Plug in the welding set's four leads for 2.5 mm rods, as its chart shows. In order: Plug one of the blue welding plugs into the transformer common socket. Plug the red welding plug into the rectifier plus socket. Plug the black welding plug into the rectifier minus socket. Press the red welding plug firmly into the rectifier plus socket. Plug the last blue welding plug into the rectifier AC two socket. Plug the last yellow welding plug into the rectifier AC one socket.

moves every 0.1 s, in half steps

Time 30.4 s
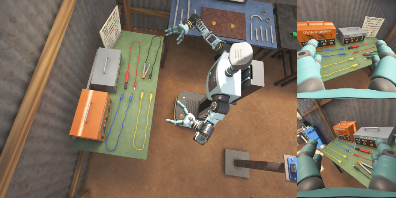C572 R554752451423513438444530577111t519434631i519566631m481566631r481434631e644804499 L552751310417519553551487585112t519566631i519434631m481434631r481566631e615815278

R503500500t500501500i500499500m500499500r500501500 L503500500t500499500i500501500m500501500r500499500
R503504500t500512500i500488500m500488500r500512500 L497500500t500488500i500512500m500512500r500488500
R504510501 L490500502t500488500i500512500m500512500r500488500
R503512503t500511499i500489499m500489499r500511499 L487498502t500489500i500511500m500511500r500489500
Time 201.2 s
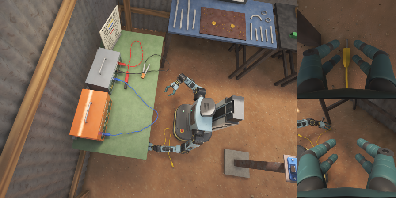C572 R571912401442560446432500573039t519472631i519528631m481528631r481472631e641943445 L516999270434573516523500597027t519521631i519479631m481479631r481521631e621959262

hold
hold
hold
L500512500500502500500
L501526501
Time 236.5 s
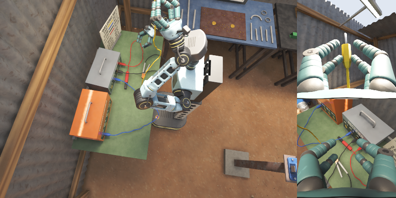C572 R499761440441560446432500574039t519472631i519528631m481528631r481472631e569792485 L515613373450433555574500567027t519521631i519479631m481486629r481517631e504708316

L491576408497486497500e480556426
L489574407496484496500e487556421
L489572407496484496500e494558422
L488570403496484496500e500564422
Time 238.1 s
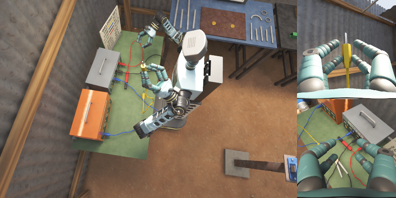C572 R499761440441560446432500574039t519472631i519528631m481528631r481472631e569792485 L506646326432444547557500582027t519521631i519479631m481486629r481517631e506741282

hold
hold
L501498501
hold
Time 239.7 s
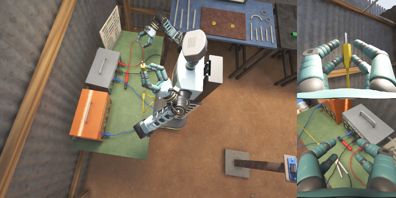C572 R499761440441560446432500574039t519472631i519528631m481528631r481472631e569792485 L506646326432444547557500582027t519521631i519479631m481486629r481517631e505741282

hold
hold
hold
L499510480499500499500
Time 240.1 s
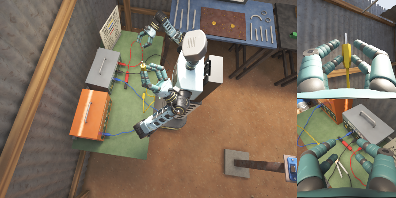C572 R499761440441560446432500574039t519472631i519528631m481528631r481472631e569792485 L506646326432444547557500582027t519521631i519479631m481486629r481517631e505741282

L492522458498498496500
L486540429497496492500
L482552406494496489500
L480558393492494488500
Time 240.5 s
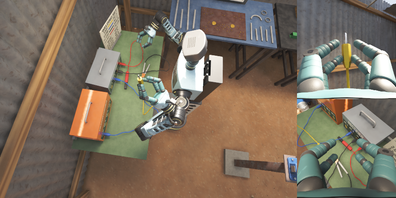C572 R499761440441560446432500574039t519472631i519528631m481528631r481472631e569792485 L502654313429449548556500583027t519521631i519479631m481486629r481517631e507748280

L479560392491494486500
L479562395491494486500
L480564396491494486500
L479566395492494485500
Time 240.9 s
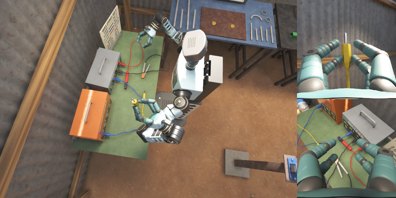C572 R499761440441560446432500574039t519472631i519528631m481528631r481472631e569792485 L498666293423457548553500585027t519521631i519479631m481486629r481517631e510758279

L477568396492494485500
L479570398492496485500
L479572401492496485500e531532480
L478574402491496484500e546538469
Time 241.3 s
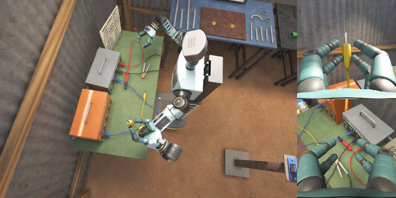C572 R499761440441560446432500574039t519472631i519528631m481528631r481472631e569792485 L493679275419466548551500586027t519521631i519479631m481486629r481517631e513763277

L475576405491494484500e552538466
L475578408491494484500e551534470
L471580412492496482500e552530472
L469584418490496481500e559532473
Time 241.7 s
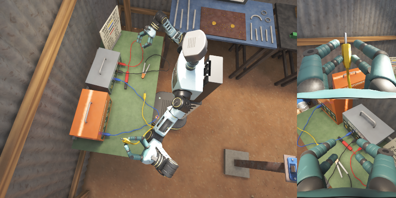C572 R499761440441560446432500574039t519472631i519528631m481528631r481472631e569792485 L488694258415478548549500587027t519521631i519479631m481486629r481517631e522770271

L465588423490496481500e553528477
L459592431489496482500e551528482
L456596441490496481500e542524489
L451600456489496479500
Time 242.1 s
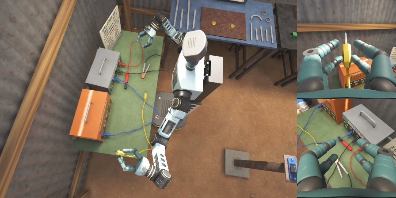C572 R499761440441560446432500574039t519472631i519528631m481528631r481472631e569792485 L480712245413490548548500588027t519521631i519479631m481486629r481517630e532775268

L449604470489498479500
L446606492487500478500
L445606510489502477500
L449602532487504475500
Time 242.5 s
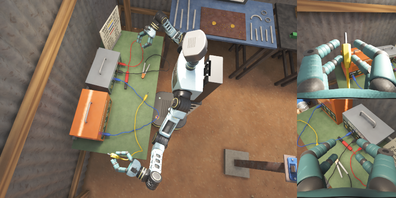C572 R499761440441560446432500574039t519472631i519528631m481528631r481472631e569792484 L471729243412503548548500588027t519521631i519479631m481486629r481517630e534780270

L455600551487504478500
L461594567486506480500
L466590580488506481500
L472584588488508481500
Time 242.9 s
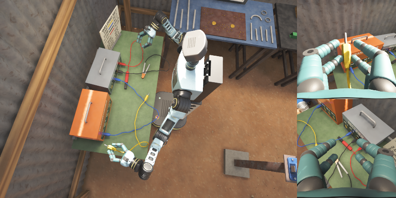C572 R499761440441560446432500574039t519472631i519528631m481528631r481472631e569792485 L462750256416520550551500586027t519521631i519479631m481486629r481517631e536789276

L478582593489510479500
L484578596489512482500
L488578597489512482500
L493578598489512485500
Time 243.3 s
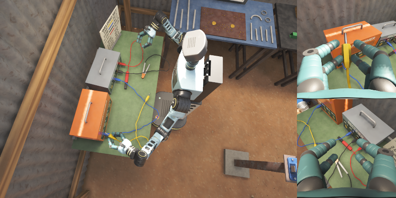C572 R499761440441560446432500574039t519472631i519528631m481528631r481472631e569792485 L459765273422534553556500583027t519521631i519479631m481486629r481517631e540797284

L497578599489512485500
L501578598489514485500
L505576599489514485500
L509578597489516485500
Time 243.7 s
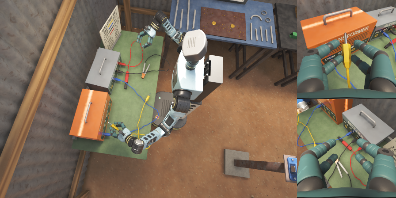C572 R499761440441560446432500574039t519472631i519528631m481528631r481472631e569792485 L458778289429543556562500579027t519521631i519479631m481486629r481517631e545803292

L512578597489516485500
L514580596489514485500
L515580594488514486500
L516582593488514486500
